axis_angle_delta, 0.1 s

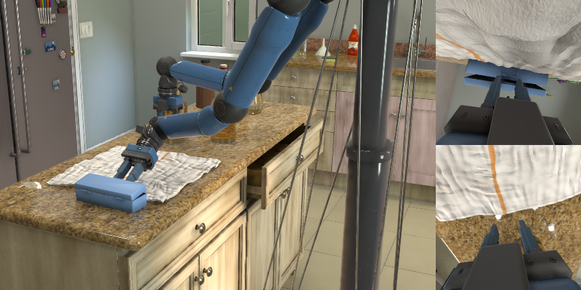R 599 -190 1006, 0 0 -100, 100 -8 0, 46. L 552 226 964, 12 86 -49, -99 14 0, 32. Base. Camera -286 1694 1579, 33 -90 -29, -94 -35 0

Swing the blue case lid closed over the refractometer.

right position: 0.0 0.0 0.0
left position: 0.0 0.0 -0.7; rotation: -0.96 0.21 -0.16 0.3; gripper: 3.1
base: 0.0 0.0 0.0
